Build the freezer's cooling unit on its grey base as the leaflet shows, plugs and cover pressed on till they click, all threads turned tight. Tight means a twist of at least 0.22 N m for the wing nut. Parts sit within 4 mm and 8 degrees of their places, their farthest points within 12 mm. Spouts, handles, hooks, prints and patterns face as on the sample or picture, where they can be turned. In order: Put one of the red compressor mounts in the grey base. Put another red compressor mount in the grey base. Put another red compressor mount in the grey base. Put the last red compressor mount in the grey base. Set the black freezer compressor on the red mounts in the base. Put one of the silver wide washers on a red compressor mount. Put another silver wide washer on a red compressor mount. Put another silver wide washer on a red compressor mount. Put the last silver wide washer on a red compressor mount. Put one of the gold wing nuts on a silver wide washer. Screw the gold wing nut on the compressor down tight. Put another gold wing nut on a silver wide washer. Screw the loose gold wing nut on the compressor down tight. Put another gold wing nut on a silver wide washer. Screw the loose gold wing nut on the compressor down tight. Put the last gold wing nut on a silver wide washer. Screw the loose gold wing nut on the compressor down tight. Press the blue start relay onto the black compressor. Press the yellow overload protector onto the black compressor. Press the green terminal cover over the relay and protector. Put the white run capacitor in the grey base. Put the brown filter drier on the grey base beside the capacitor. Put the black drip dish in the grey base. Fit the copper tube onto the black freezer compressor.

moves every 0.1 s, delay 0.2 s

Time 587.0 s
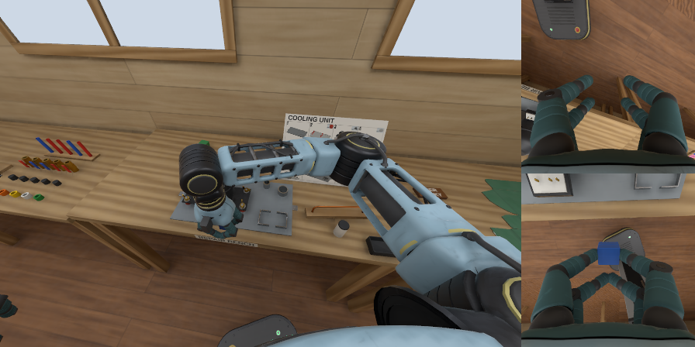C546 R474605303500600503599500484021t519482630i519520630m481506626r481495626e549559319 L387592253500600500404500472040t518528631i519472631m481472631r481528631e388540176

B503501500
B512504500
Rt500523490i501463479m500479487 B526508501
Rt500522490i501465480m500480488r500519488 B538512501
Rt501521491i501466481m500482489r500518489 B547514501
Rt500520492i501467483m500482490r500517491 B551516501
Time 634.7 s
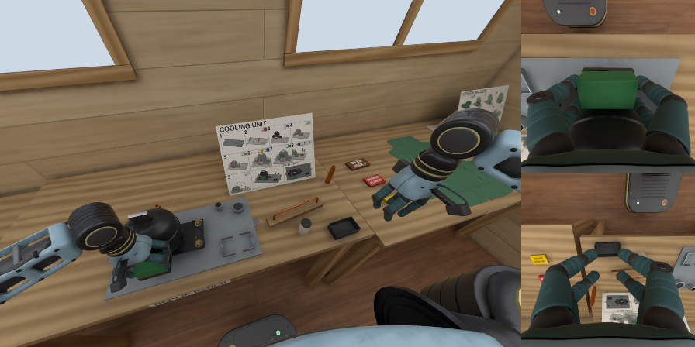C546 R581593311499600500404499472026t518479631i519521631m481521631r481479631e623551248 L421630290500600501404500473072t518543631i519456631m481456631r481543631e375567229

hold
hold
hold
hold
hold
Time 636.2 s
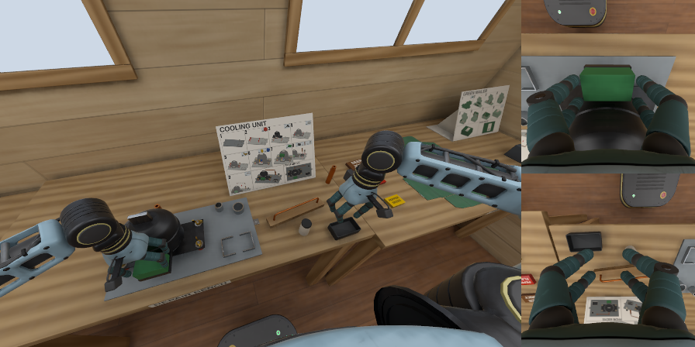C546 R558611319500600499404500472038t518473631i519527631m481527631r481473631e619552273 L421624289500600501404500473068t518542631i519458632m481458632r481542632e375565228

R468522509 L452459451t500505501i500492501m500491501r500509501
R479514505 L448464446499499499500
R489507502 L448467445
L450470447499499500500i500498500
L456474453
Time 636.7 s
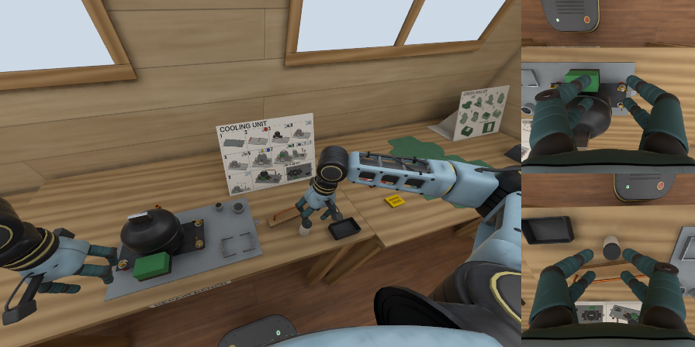C546 R541624325500600499404500473038t518473631i519527631m481527631r481473631e609558293 L404603272500600501404501473048t518533631i519469631m481468631r481532631e376548197

L463479461e525488456
L473485472
L482490481
L490495490
hold
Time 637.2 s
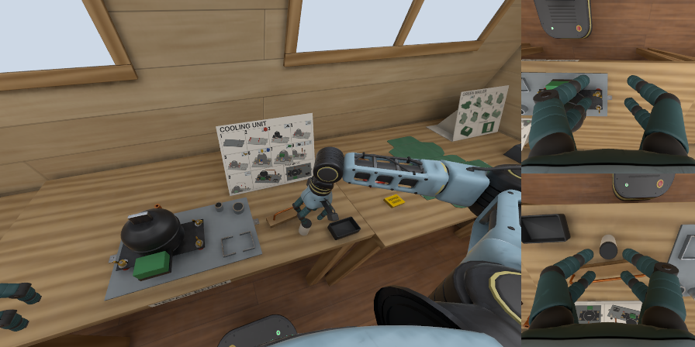C546 R540625326500600500404500473038t518473631i519527631m481527631r481473631e608558293 L388594256500600500404500473050t518533631i519467631m481467631r481533631e385543180

L499499497
R501500499
hold
hold
hold
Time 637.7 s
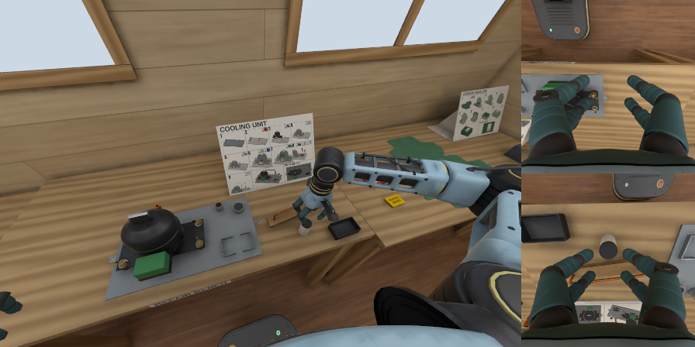C546 R540625326500600500404500473038t518473631i519527631m481527631r481473631e608558293 L385592254500600500404500473050t518533631i519467631m481467631r481533631e386542177

hold
hold
R501500499
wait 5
R501506499
R500514498
R500522498
R500527498e496504504
R501527498
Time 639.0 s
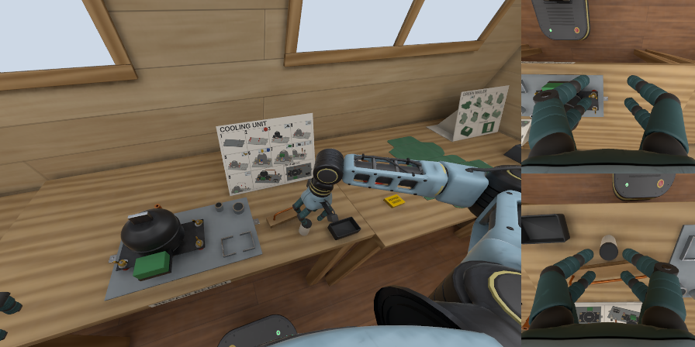C546 R540627326500600500404500473038t518473631i519527631m481527631r481473631e608559293 L385592254500600500404500473050t518533631i519467631m481467631r481533631e386542177

R501525499
R500519499
R500515499t500506500i500495500m500495500r500506500
R500509499t500512500i500489500m500489500r500512500
R501505499t500512500i500489500m500489500r500512500
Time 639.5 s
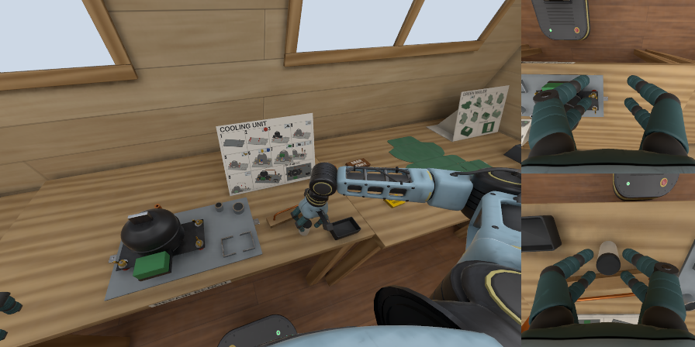C546 R540638325500600500404500473038t518473631i519527631m481527631r481473631e607561295 L385592254500600500404500473050t518533631i519467631m481467631r481533631e386542177

R501502499t500502500i500495500m500495500r500505500
R501501499t500504499i500494499m500494499r500507498
Rt500508497i500488496m500488496r500513495
Rt500510496i500487495m500487495
Rt500508497r500512495
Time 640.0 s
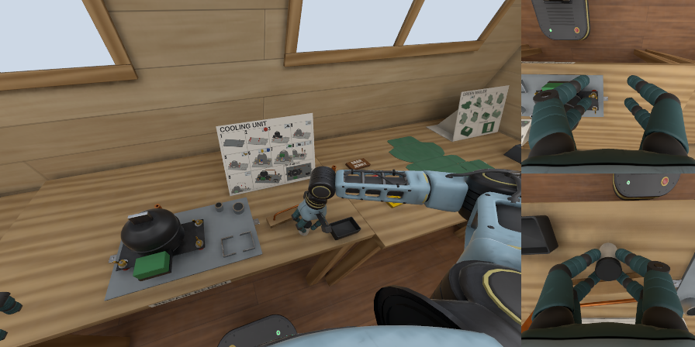C546 R540640325500600500404500473018t518483631i519517631m481517631r481483631e606562295 L385592254500600500404500473050t518533631i519467631m481467631r481533631e386542177

hold
Rt500506498
R500499499
R500492499
R500482499
R500463500
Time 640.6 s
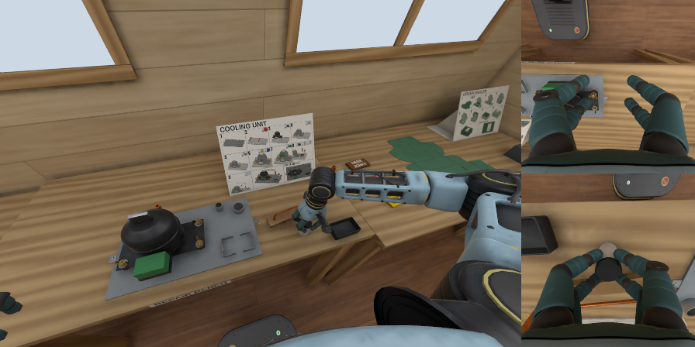C546 R540640325500600500404500473013t519486630i519515630m481515630r481486630e606562295 L385592254500600499404500473050t518533631i519467631m481467631r481533631e386542177

R496448501
R478447508t500507497i500488495m500487495r500513495
R458457515500499499500t500509497i500486494m500485494r500515494
R440474522t500510496i500484493m500483493r500516493e450500546
R430487525e440502547
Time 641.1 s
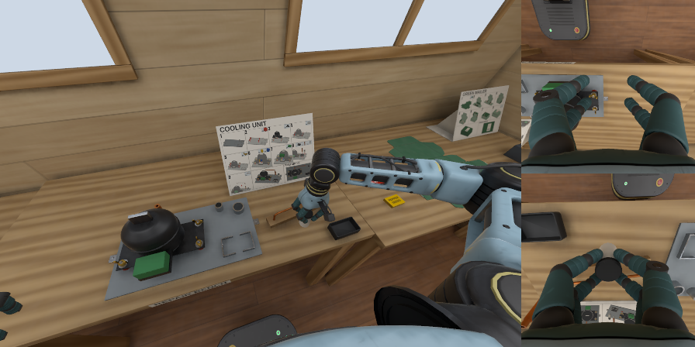C546 R536624327500600500404500473013t519486630i519515630m481515630r481486630e607559295 L385592254500600500404500473050t518533631i519467631m481467631r481533631e386542178

R427497526m500484493e434502542 L500500500
R427502525500499501500
R428505524
R428507524
R429509524
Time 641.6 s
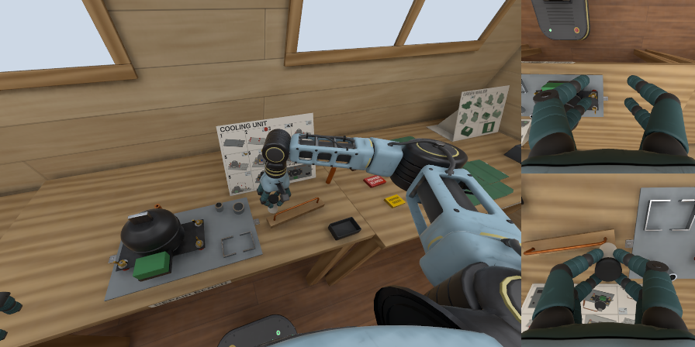C546 R507620337501600499404501472012t519486630i519514630m481514630r481486630e582559313 L385592253500600499404500473050t518533631i519467631m481467631r481533631e387542177

R434512523
R450519518501499501500
R468525512
R486525506
R496520502
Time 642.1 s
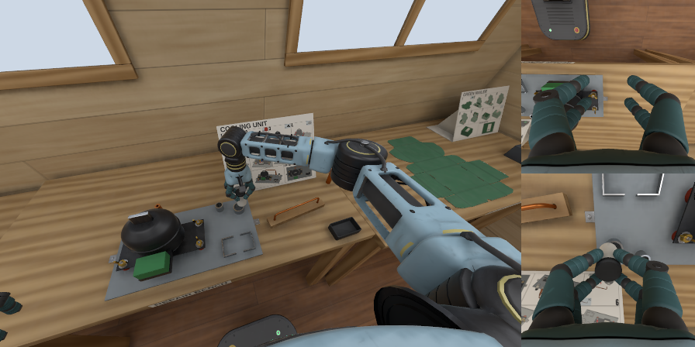C546 R479626347501600498404500471012t519486630i519514630m481514630r481486630e549564318 L386593253500600499404500473050t518533631i519467631m481467631r481533631e387542177

R501512500
hold
hold
hold
hold
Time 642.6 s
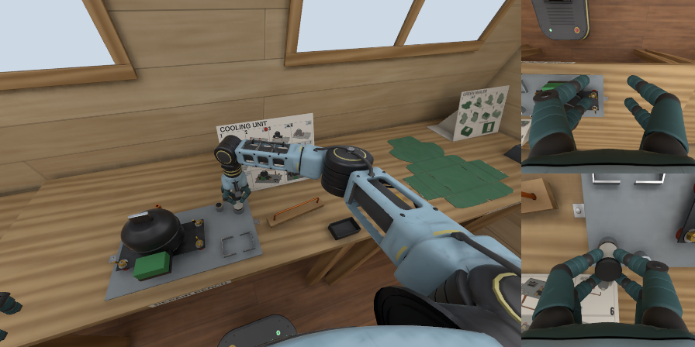C546 R477632348500600499404500470012t519486630i519514630m481514630r481486630e546566317 L385592253500600500404500473050t518533631i519467631m481467631r481533631e387542177

hold
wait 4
R502500499501500501500
R502501499
R502502499
R501503499
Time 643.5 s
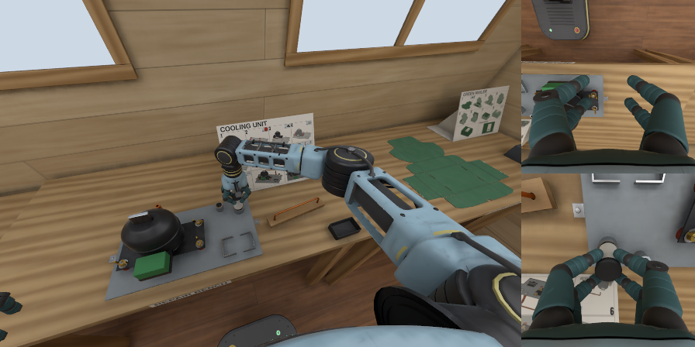C546 R477632348500600500404499470012t519486630i519514630m481514630r481486630e547566317 L386592253500600500404500473050t518533631i519467631m481467631r481533631e387542177

R501504499
R501505499
R501505499
R501505499
R502505499
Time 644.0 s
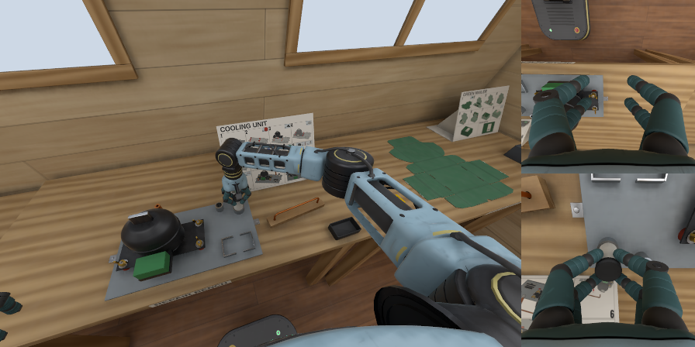C546 R477634348499600500404499470012t519486630i519514630m481514630r481486630e547567317 L386592253500600500404500473050t518533631i519467631m481467631r481533631e387542177

R502506499t499509497i501484494m501484493r501516493
R502506499i501484494m501484493r501516493
R501506500i501485494m501484493r501516493
R501506499i501485493m501484493r501516493
R501506499
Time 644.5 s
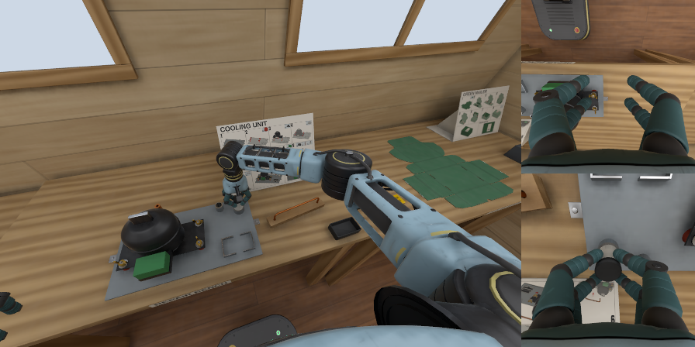C546 R477636348499600500404499471012t519486630i519514630m481514630r481486630e547568317 L386592253500600500404500473050t518533631i519467631m481467631r481533631e387542177

R501505499e497499500
R501504500i501485493m501484493r501516493
R501503500i501485493m501484493r501516493
R501503499i501485493m501484493r501516493
Ri501485493m501484493r501516493
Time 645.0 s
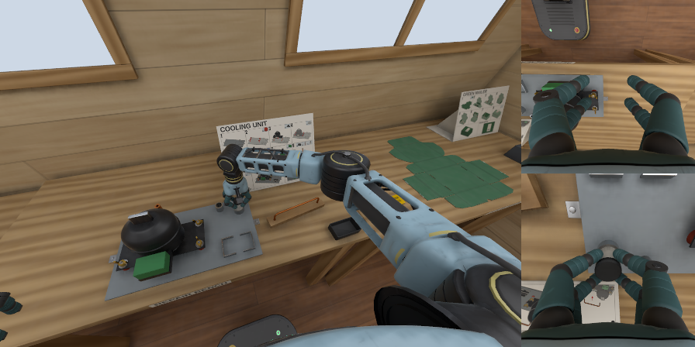C546 R477639348499600500404499470012t518486630i519514630m481514630r481486630e546569316 L386592253500600500404500473050t518533631i519467631m481467631r481533631e387542177

R501499500i501485494m501484493r501516493
R501499499i501485494m501484493r501516493
Ri501485494m501484493r501516493
Ri501485493m501484493r501516493
Ri501485493m501484493r501516493
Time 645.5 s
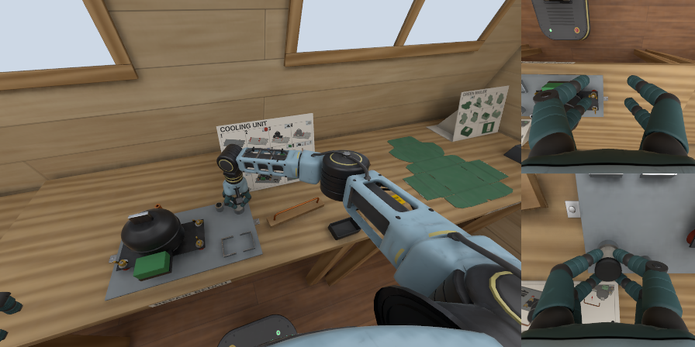C546 R477639348499600500404499470012t518486630i519514630m481514630r481486630e546569316 L385593254500600499404500473050t518533631i519467631m481467631r481533631e387542177

Ri501485493m501484493r501516493
Rt500508497i501487495m501486494r501514494
Rt500503499i500495498m500494498r500506498
Rt500499500i500501500m500501500r500499500
R502498499t500497500i500503500m500503500r500497500
R502497499t500495500i500504500m500504500r500495500
R502491499t500492500i500508500m500508500r500492500
R502483500t500494500i500506500m500506500r500494500
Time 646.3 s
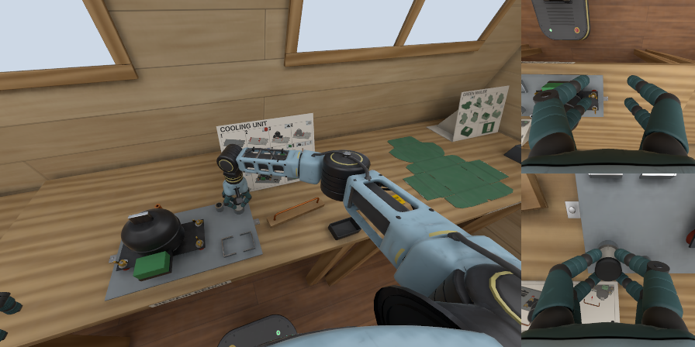C546 R477639348499600500404499470018t519483630i519517630m481517630r481483630e546569317 L386592253500600500404500473050t518533631i519467631m481467631r481533631e387542177

R510473503501500500500t500494501i500507501m500507501r500493501
R523464509502500500500
R542466517503500501500
R559474523504500501500
R570483527505501502500t500499500e558489497
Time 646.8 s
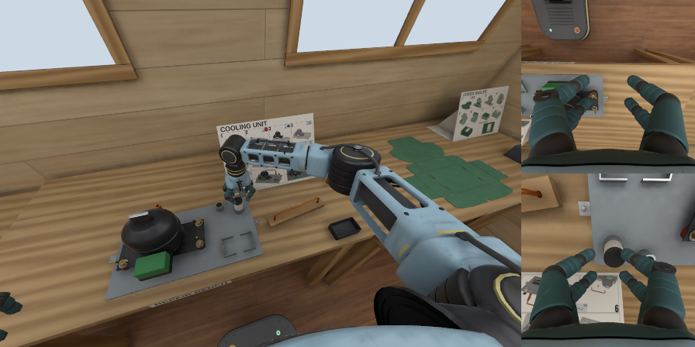C546 R481629350499600502404500470034t519475631i519525631m481525631r481475631e550565318 L386593253500600500404500473050t518533631i519467631m481467631r481533631e387542177

R574488529505501501500e558489492
R574490530505501501500e553490489
R573490529505500501500
R573490529505500501500
R574490529505500501500
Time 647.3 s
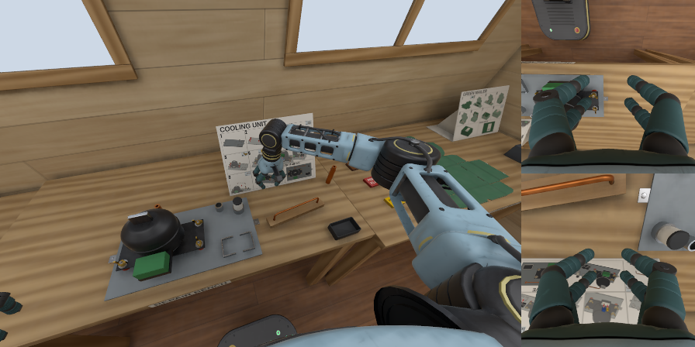C546 R513622363496599510404499471036t519474631i519526631m481526631r481474631e578560315 L385592253500600500404500473050t518533631i519467631m481467631r481533631e387542177

R574491530506501501500
R574491530506501501500
R574491529506501501500e529494481
R574491529506501501500e523492485
R572490529506501501500e518494487
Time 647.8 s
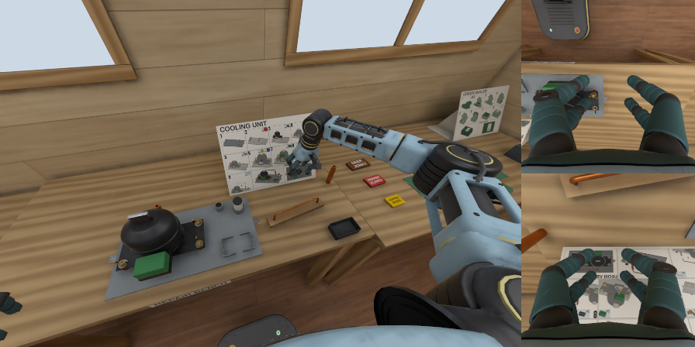C546 R544618377494598517404499471036t519474631i519526631m481526631r481474631e594558306 L385592253500600500404500473050t518533631i519467631m481467631r481533631e386542177

R570491528506501501500
R562491525505500501500
R552493520504500501500
R537495514503500500500
R525496509
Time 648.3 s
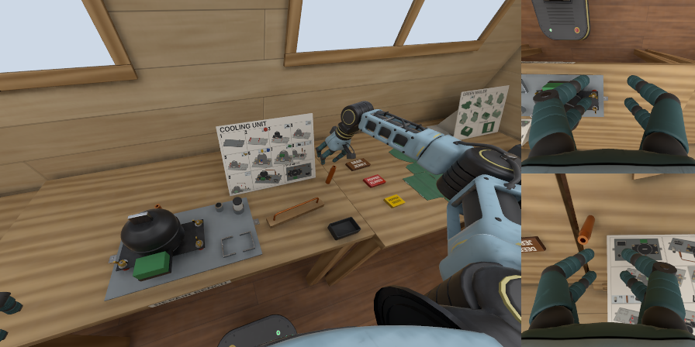C546 R572615388492597524404499472036t519474631i519526631m481526631r481474631e600557302 L385592254500600500404500473050t518533631i519467631m481467631r481533631e386542177

R514498505
hold
R501499500501500500500
hold
hold
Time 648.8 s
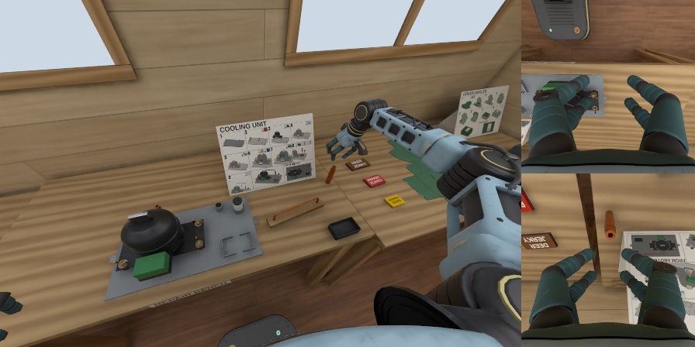C546 R579614391492596526404500472036t519474631i519526631m481526631r481474631e600557302 L385592253500600499404500473050t518533631i519467631m481467631r481533631e386542177

hold
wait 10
R499505498
R499512497
R499521497
R499526497
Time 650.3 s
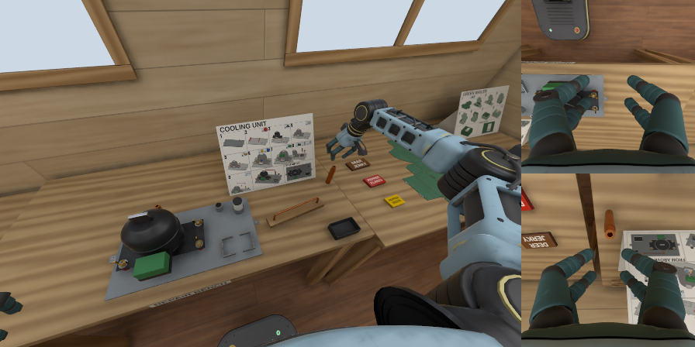C546 R578615391492596526404500472036t519474631i519526631m481526631r481474631e600557302 L385592254500600499404500473050t518533631i519467631m481467631r481533631e386542177

R499527497
R499524498
R500522498
R500521499
R500518499
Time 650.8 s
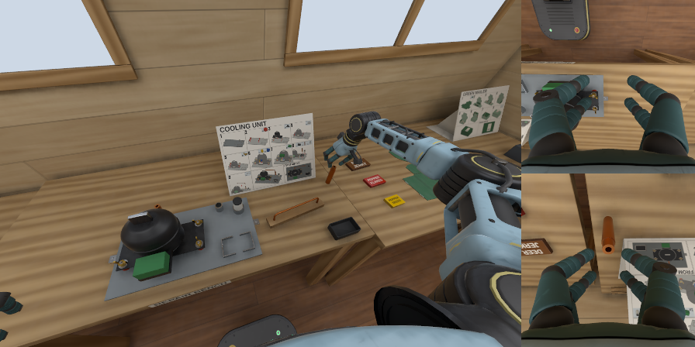C546 R578625391492596526404500472036t519474631i519526631m481526631r481474631e599561302 L385592253500600499404500473050t518533631i519467631m481467631r481533631e386542177

R500514499t500506500i500494500m500494500r500507500
R500508499t500512500i500488500m500488500r500513500
R500504499t500510500i500491500m500490500r500510500
R500502499t500505499i500492498m500492498r500508498
Rt500510496i500484494m500485494r500515494
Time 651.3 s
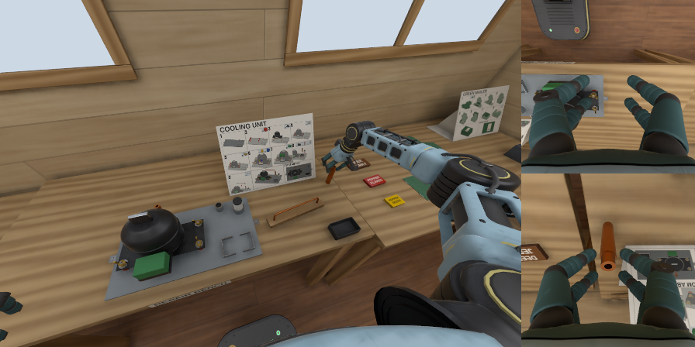C546 R578632391492596526404500472026t519479631i519521631m481521631r481479632e598563302 L385592253500600499404500473050t518533631i519467631m481467631r481533631e386542177

R500501499t500516492i500475488m500477488r500523488
Ri500475488
Rt500517493i500474488m500485493r500514492
Rm500486493
hold
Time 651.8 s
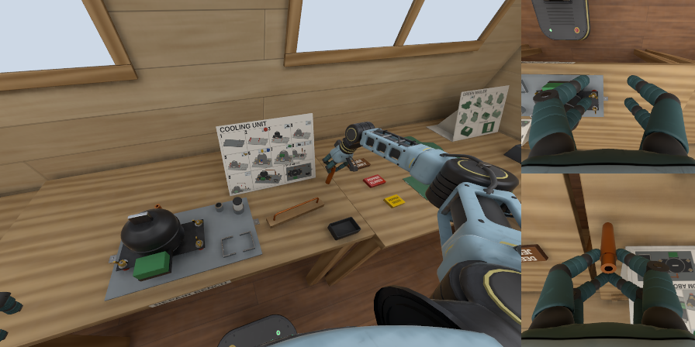C546 R578632391492596526404500472016t519485630i519516631m481506627r481495627e598563303 L385593254500600499404500473050t518533631i519467631m481467631r481533631e386542177

R501499499r500514493
R499493499
R493486498e502493499
R474483495e500491502
R452484491e496493504
R434487488e489495510
R425488487
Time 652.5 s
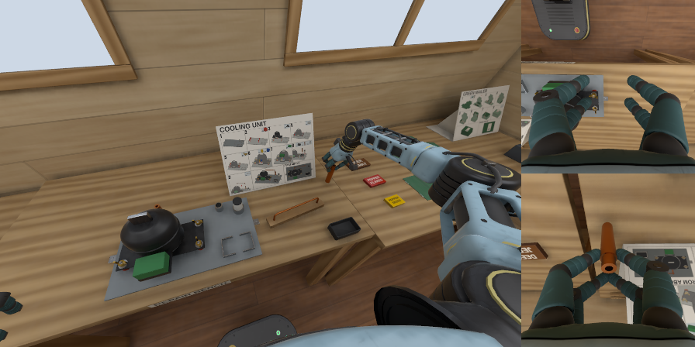C546 R575629390492596527404500472016t519485630i519516631m481506627r481495627e598561302 L385592253500600499404500473050t518533631i519467631m481467631r481533631e386542177

R422488487
R422488486500499500500
R422488486
R422488486
R422488487499499501500e458497520
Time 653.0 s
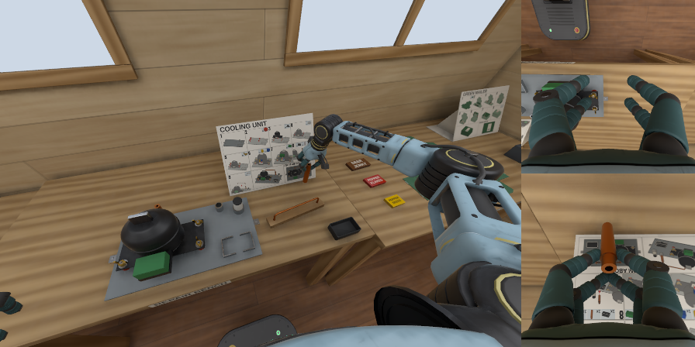C546 R542624385493596527404500472016t519485630i519516631m481506627r481495627e589560309 L385592253500600499404500473050t518533631i519467631m481467631r481533631e386542177

R422488486e454496519
R423488486e450496517
R423489486500499501500e447496514
R424489487
R428489487
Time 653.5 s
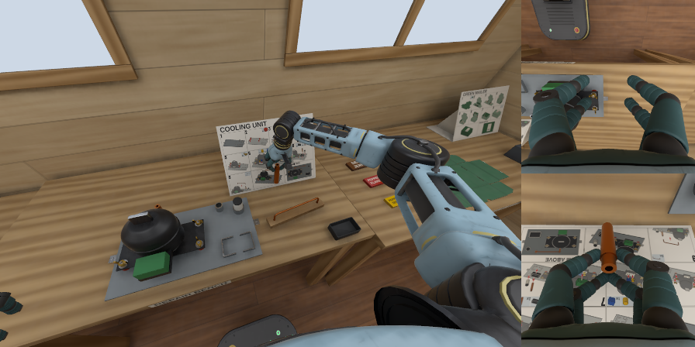C546 R511620380492596526404500471016t519485630i519516631m481506627r481495627e574560316 L385593253500600499404500473050t518533631i519467631m481467631r481533631e387542177

R437490488
R448491490
R463494493
R477495495
R489497497
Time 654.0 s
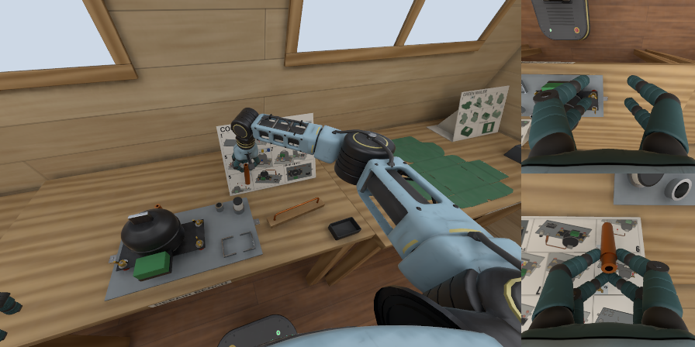C546 R482615375492596526404499470016t519485630i519516631m481506627r481495627e551558319 L385593253500600499404500473050t518533631i519467631m481467631r481533631e387542177

hold
hold
hold
R502500499500499500500
hold
